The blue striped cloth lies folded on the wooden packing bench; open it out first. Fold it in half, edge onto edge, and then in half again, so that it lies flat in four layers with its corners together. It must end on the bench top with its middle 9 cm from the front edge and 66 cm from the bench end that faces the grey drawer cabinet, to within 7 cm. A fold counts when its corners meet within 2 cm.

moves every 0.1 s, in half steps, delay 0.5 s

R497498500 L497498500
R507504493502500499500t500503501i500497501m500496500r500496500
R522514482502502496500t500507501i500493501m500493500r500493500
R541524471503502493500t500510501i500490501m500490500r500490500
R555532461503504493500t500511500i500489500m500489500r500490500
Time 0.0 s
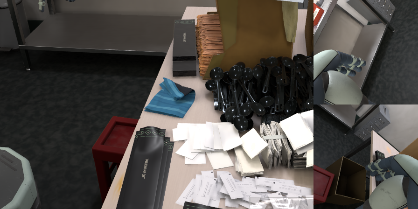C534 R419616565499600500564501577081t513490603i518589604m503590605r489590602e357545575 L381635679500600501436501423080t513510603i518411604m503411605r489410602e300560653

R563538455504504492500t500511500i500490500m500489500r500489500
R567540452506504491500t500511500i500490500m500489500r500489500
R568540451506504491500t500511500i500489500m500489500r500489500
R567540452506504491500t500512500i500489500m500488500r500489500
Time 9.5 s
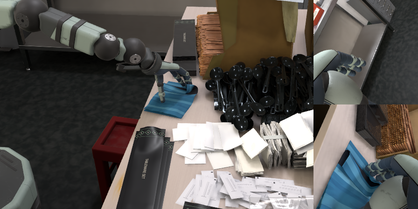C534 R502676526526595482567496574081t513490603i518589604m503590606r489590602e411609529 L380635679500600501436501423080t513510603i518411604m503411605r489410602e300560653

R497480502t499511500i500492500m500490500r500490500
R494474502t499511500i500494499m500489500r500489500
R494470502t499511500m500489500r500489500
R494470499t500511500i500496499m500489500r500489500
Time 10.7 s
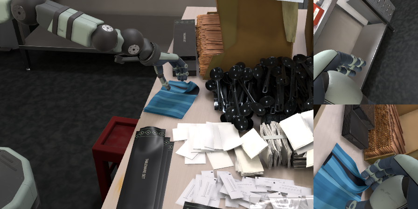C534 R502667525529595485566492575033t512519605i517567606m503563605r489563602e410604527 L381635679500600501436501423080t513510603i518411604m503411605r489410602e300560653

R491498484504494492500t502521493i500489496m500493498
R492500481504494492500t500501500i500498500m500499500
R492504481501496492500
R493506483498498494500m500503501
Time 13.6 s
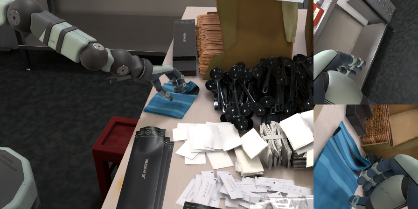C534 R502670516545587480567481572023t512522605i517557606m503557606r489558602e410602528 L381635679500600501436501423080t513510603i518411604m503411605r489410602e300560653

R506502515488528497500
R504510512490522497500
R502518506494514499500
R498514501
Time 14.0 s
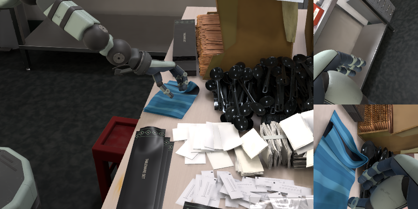C534 R504670518542582461582485555024t512521605i517558606m503558606r489559602e412593543 L381635679500600501436501423080t513510603i518411604m503411605r489410602e300560653

hold
hold
hold
hold
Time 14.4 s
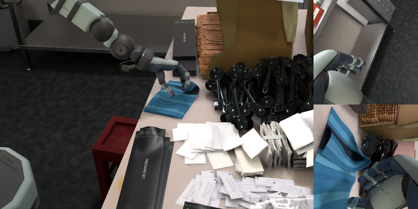C534 R505672520536578449590486542024t512521605i517558606m503558606r489559602e413594551 L380635679500600501436501423080t513510603i518411604m503411605r489410602e300560653

R498498501
R498500501
R497504500
R497506500
R497508500
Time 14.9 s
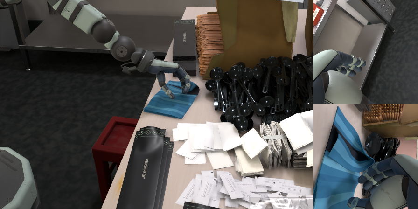C534 R505673520535578449590486541024t512521605i517558606m503558606r489559602e413594551 L380635679500600501436501423080t513510603i518411604m503411605r489410602e300560653

R497508500
R497508500
R497508500
R497496500
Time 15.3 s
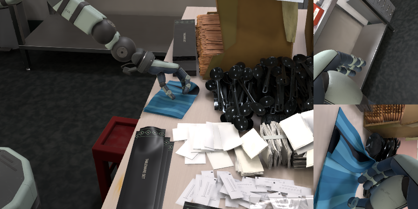C534 R506674520535578449590486542024t512521605i517558606m503558606r489559602e413595551 L381635679500600501436501423080t513510603i518411604m503411605r489410602e300560653

Rt502500500
hold
hold
hold
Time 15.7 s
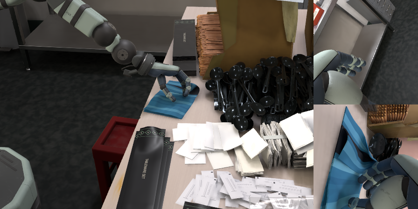C534 R506675520536578449590486542024t511521604i517558606m503558606r489559602e414597551 L380635679500600501436501423080t513510603i518411604m503411605r489410602e300560653

hold
Rt500499500i500501500m500501500r500501500
R498500501t500495500i500504500m500504500r500504500
R501502502498498501500t500492500i500508500m500508500r500507500
R503502500497498502500t501487500i500510500m500510500r500510500
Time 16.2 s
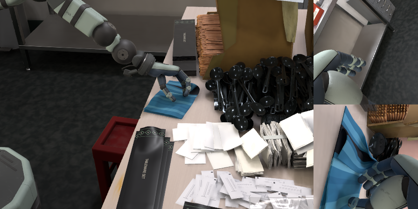C534 R506675520535578449590486542024t512521604i517558606m503558606r489559602e413597551 L381635679500600501436501423080t513510603i518411604m503411605r489410602e300560653

R503502500498498504500t502483500i500511500m500511500r500511500
R503502500t502479499i500511500m500511500r500512500
R501500502500498503500t503477498i500511500m500512500r500511500
R500502500500496503500t505477497i500511500m500512500r500511500
R501502502498492501500t506480495i500509500m500512500r500510500
R500500503498490501500t506483493i500510498m500510499r500509500
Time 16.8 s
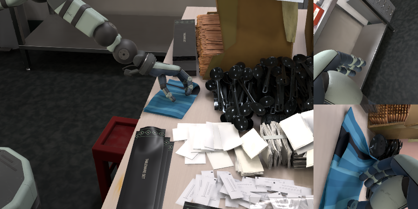C534 R507675520535578448590488543040t511514604i517567606m503567606r489567602e414598552 L380635679500600501436501423080t513510603i518411604m503411605r489410602e300560653

R500500503500488500500r500507499
R501498504500486500500t505495497
R499498506500486500500t504501500
R499500506500486500500t503504502r500501500
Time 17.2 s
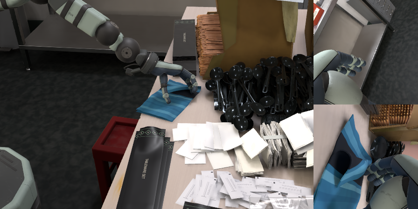C534 R508676521535578448589490545079t510490603i518581606m503581606r489581603e414599551 L380635679500600501436501423080t513510603i518411604m503411605r489410602e300560653

R499500506500486500500t503507504
R500498507500486500500t503509504
R500500507500484500500t503511505
R497502507500482500500t502511504
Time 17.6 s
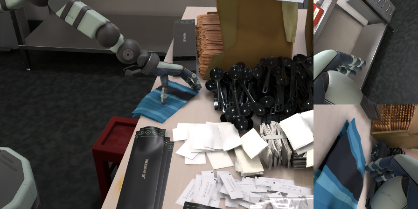C534 R509676522539578451584492554081t515476597i518589604m503589605r489589602e414600549 L381635679500600501436501423080t513510603i518411604m503411605r489410602e300560653

R497502507500482500500t502511504
R497500507500482500500t503511503
R497500507500482500500t504510503
R494500509502478499500t504509502
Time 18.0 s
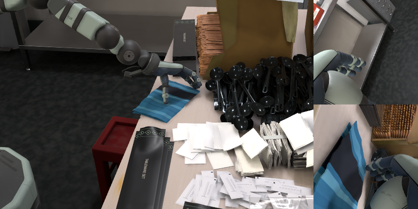C534 R509676524543578455578493562081t515482600i518589604m503589605r489590602e414602547 L380635679500600501436501423080t513510603i518411604m503411605r489410602e300560653

R493500510502474499500t504508502
R491500509502474499500
R491502509502476499500
R487500507502474499500
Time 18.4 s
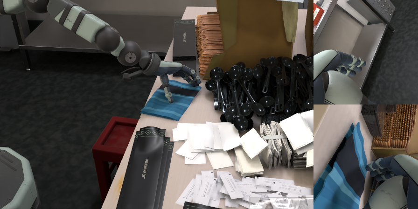C534 R509676525548578460569494572081t513491603i518589604m503589605r489590602e414604544 L380635679500600501436501423080t513510603i518411604m503411605r489410602e300560653

R485502506502470499500
R482506506501466502500t505502500
R465528461481468511500t505501499
R460524450479468512500t507500499
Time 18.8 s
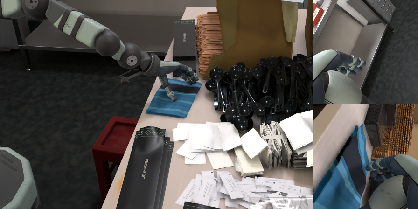C534 R508676528554578469555494583081t512495604i518589604m503589605r489590602e414608539 L380635679500600501436501423080t513510603i518411604m503411605r489410602e300560653

R474498491501468504500t507495499i503495503
R490480534517462500500t505495499i507490505
R492486537516460498500t505497499i507491504 L502500499
R489492530510464497500t504500500i506493502
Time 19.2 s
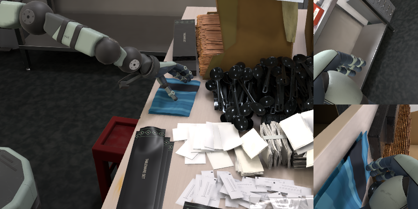C534 R506676529559578480535497593081t510496604i517590603m503589605r489590602e410620528 L380635679500600501436501423080t513510603i518411604m503411605r489410602e300560653

R485496523506468498500t503501500 L494498502
R483500514504476499500i503498501
R487502507503484500500i502501500
R491502501
